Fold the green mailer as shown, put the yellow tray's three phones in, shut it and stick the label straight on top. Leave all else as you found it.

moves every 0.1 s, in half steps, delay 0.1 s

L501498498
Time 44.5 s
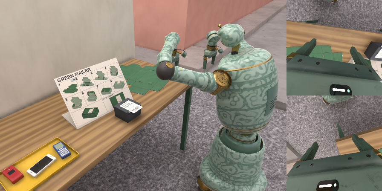C532 R617664614500600499429500429110e670616663 L538648555501600500429501429110e523611486

L501500498
hold
Re501496498 L500500500e501496498
Re504494498 Le501492498
hold
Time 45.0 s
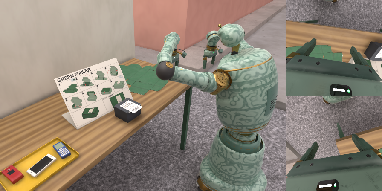C532 R616665614500600499429500429110e670616663 L538648555501600500429501429110e523610486

Re505492496 Le502492497
Re505488496 L500502500e502490497
R500500500e506486494 Le502488497
Re506486494 Le502488497
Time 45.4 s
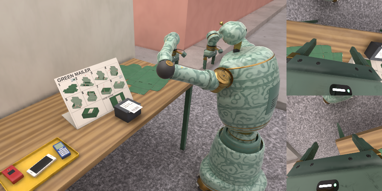C532 R616665614500600499430500429110e671613662 L538648555501600500429500429110e523608486

Re506484494 Le503486495
Re506486494 Le502486497
Re507482493 Le503482495
Re508478491 Le505480496
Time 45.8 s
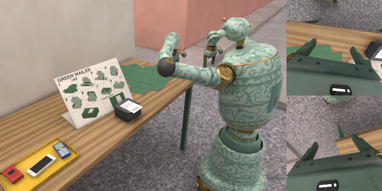C532 R616665614500600499430500429110e673610660 L537648556501600500429500429110e524605485

Re507480493 Le505480496
Re506482492 Le505482496
Re506480492 Le505480496
R500498500e507478490 L503498499e505480496
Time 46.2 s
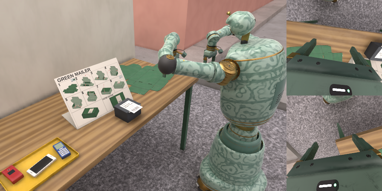C532 R617665614501600499430500429110e674605659 L538648556501600500429500429110e525600484

Re507478490 Le505480496
Re507476490 Le508476496
Re505476489 Le508476496
Re505476489 Le507476497
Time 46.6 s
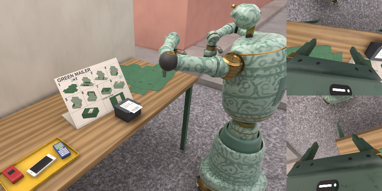C532 R617665614500600499430500429110e675600656 L538648555501600500429500429110e526596484

Re505476489 Le507476497
Re505476489 Le507474497
R500498500e504476491 L500498500e507474497
Re502478489 Le507478497
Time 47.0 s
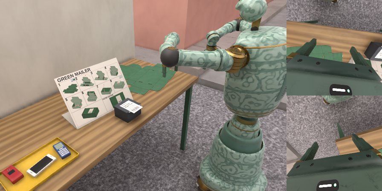C532 R617665613501600499430500429110e676595654 L538648555501600500429500429110e528590483

Re502478489 Le507480497
R500498500e502476489 Le508476498
R502498501e502478489 L501498498e507476500
Re502480489 Le507478500
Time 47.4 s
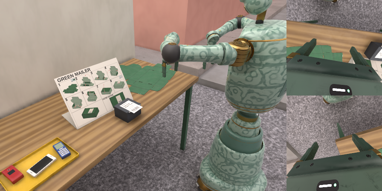C532 R617665613500600499430500429110e676590652 L538649555501600500430500429110e529585483

Re502480489 Le507476500
Re501480488 Le507476500
Re501478488 L501498498e507476500
Re499480490 Le507480500
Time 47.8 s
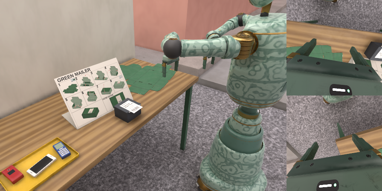C532 R617665614500600499430500429110e676586649 L538648555501600500430500429110e531580484

R500498500e500486493 Le504484501
Re500488493 Le504486501
Re500488493 L500496500e504486501
L500494500502502501500e504486498
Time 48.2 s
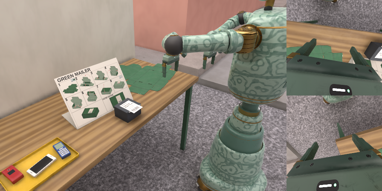C532 R616665614500600499430500429110e676583648 L538648555501600500430500429110e532577485

R503498499 Le503490499
L500496500500500500500
Re499494497 Le502494501
R500498500
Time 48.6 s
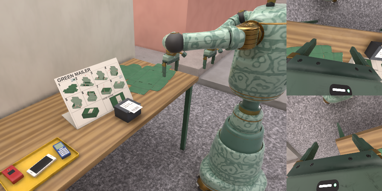C532 R617665614500600499430500429110e676582647 L538648555500600500429500429110e532576485

hold
L503500499
hold
hold
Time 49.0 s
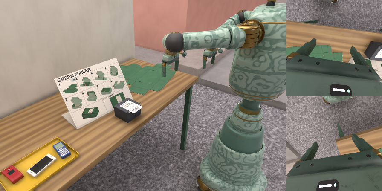C532 R617665614500600499430500429110e676582647 L538648555500600500429500429110e533575485

hold
hold
B502501501
B506502503
B511503505
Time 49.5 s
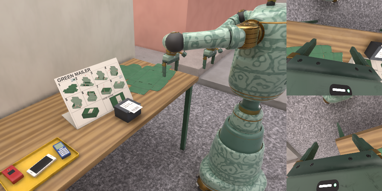C532 R616664614500600499430500429110e674582647 L537648555500600500429500429110e532575485

B515504506
B518505508
B521506510
B523507511
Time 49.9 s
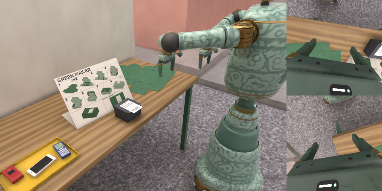C532 R606665617500600499432500427110e665582651 L529648556500600500431500427110e526575486

B525508511
B526508512
B526508512
L501498498 B525508512
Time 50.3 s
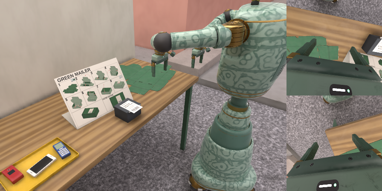C532 R593665620500600499434500425110e650582657 L518648557500600500434500425110e517575486

B524507511
B522506510
B519506508
B516505507
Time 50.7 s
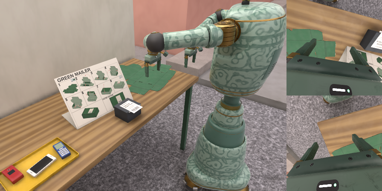C532 R581665622500600499437500423110e637582661 L508648557500600500436500423110e509575486

B512504506
B508502504
hold
hold
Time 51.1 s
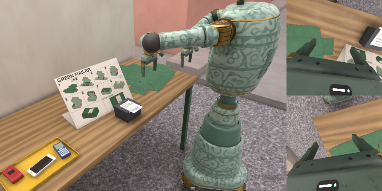C532 R576665623500600499437500422110e632582662 L504648557501600500437500422110e506575486

hold
hold
hold
hold
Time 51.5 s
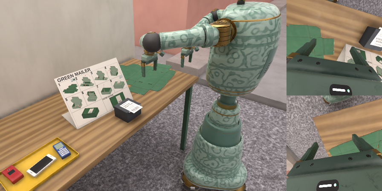C532 R577665623500600499437500422110e632582662 L504648557500600500437500422110e506575486

hold
hold
R499500497
R498500489494502501500
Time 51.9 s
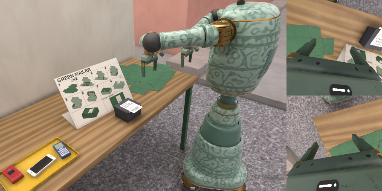C532 R577665623500600499437500422110e632582662 L504648557500600500437500422110e506575486

R496500478487504501500e502502501
R494500467481508504500e503506499
R490500454475512505500e503508499
R485496444468516505500e506514499
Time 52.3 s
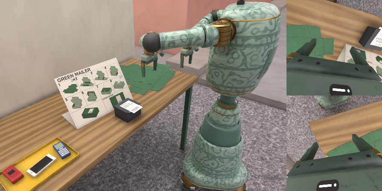C532 R575665616498599486433488427110e633583662 L504648557500600500437500422110e506575486

R480490433461518508500e506516499
R472484428456524509500e510518499
R463474422448532509500e510522499
R455462424444538508500e511524498
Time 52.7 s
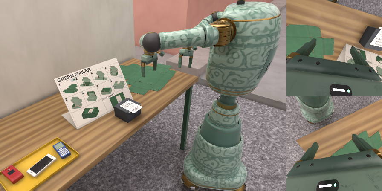C532 R569661601488590457423464447110e634587662 L504648557500600500437500422110e506575486

R443450430440544510500e513524499
R431438441436550510500e514526497
R421430459432558507500e515530496
R412424484432566505500e517530497
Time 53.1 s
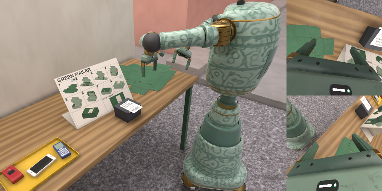C532 R555649589462562431415447499110e636592661 L504648557500600500437500422110e506575486

R406426514431572502500e517528497
R404432546431578499500e521532495
R409444578430584496500e522534493
R418464607432588493500
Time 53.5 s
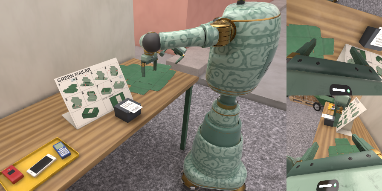C532 R535635597425529440434466566110e639597660 L504648557500600500437500422110e506575486

R435488632437592486500
R452504651435592482500e520532492
R466510661432592483500e518536488
R481516664427592482500e514536486
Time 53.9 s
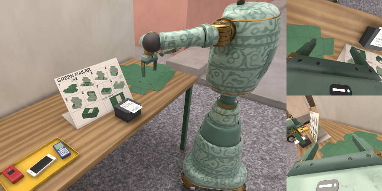C532 R524635628403522488490513599110e643604659 L504648557500600500437500422110e506575486

R502526658426590484500e511534483
R524544644427586482500e511534483
R543558626430580479500e511532483
R559570602431574477500e511530483
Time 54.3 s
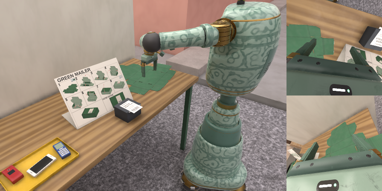C532 R529646661417545533555559559110e646610655 L504648557500600500437500422110e506575486

R568576577435568478500e512526486
R574576555439560476500e512524486
R576570534444552476500e512522486
R573562518448546477500e511520488
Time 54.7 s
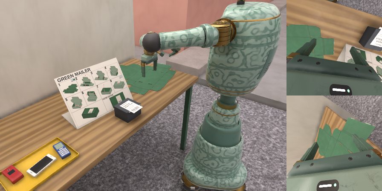C532 R543660671440570538578562508110e648615653 L504648557500600500437500422110e506575486

R567554504454540479500e508518488
R560546497459534482500e508516488
R552538491465526484500e508512491
R543528490471520485500e504510493
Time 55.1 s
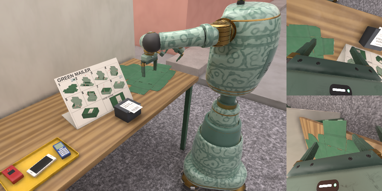C532 R556670670459587526583548471110e651619650 L504648557500600500437500422110e506575486

R533520491476516489500e503508495
R523514491483512493500e502506497
R514508493491506496500e502502497
R507502497497502498500e498500499
